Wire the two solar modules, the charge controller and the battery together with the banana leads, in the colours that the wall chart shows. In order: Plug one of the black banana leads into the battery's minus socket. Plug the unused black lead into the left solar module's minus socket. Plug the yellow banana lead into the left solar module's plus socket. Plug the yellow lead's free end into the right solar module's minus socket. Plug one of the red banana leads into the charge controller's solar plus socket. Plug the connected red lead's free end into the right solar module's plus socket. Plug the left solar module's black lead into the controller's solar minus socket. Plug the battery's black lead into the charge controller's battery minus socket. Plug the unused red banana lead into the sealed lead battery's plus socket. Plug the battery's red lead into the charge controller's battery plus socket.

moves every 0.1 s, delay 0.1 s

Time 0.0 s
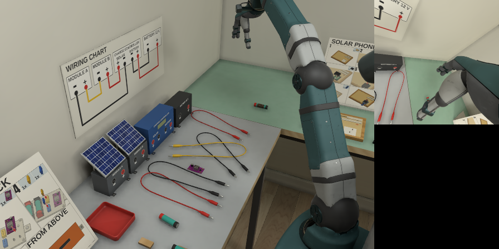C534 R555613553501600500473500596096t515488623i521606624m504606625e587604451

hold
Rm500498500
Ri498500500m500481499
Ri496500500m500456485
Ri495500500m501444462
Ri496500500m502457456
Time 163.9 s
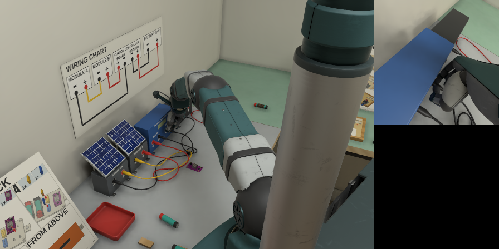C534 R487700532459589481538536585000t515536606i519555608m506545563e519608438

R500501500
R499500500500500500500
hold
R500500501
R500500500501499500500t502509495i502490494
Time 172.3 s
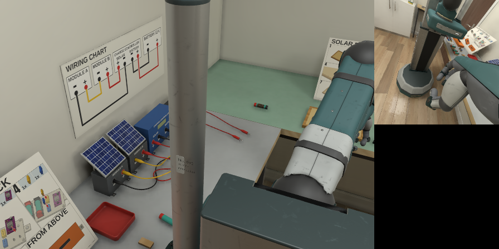C534 R635664457516596478418501443014t517527607i517567608m506543574e601580420

B545500500
B554500500
B560500500
B563500500
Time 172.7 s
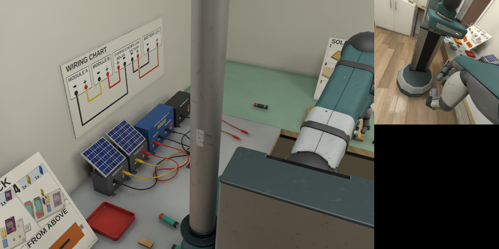C534 R644664475516596478418500443014t517527607i517567608m506543574e608580437

B563500500
B560500500
B553500500
B543500501
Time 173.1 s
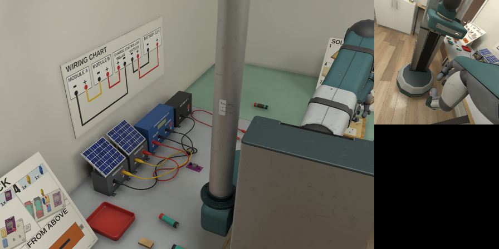C534 R655664500516596478418500443014t517527607i517567608m506543574e619580461

B532500501
B519500500
hold
hold
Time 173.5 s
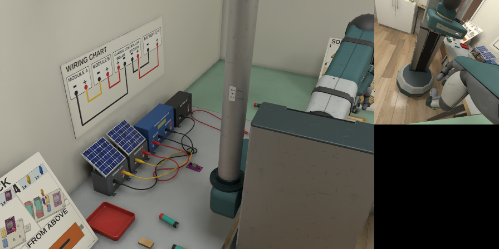C534 R660665511515596477418500443014t517527607i517567608m506543574e625580474

hold
hold
hold
hold
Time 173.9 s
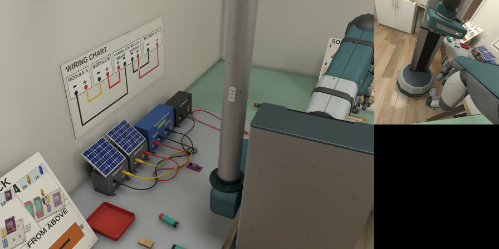C534 R659664510516596478418500443014t517527607i517567608m506543574e625580474

R489500502500498500500
R477502505500495500500
R463502508500492500500
R454503510500489500500
